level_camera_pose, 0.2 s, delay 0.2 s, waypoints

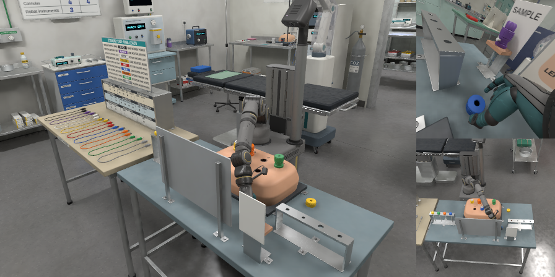R 143 722 915, 32 94 -11, -31 0 -95, 36, tips 13 6 104, 13 73 105, 6 37 62. Base. Camera 757, -2 40 92, 100 4 0
R536680479532594489469500405036t500500500i500500500m500500500 B500500500

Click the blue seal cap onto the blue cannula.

R536683479532594489469500405030t500505500i500495500 B500499500
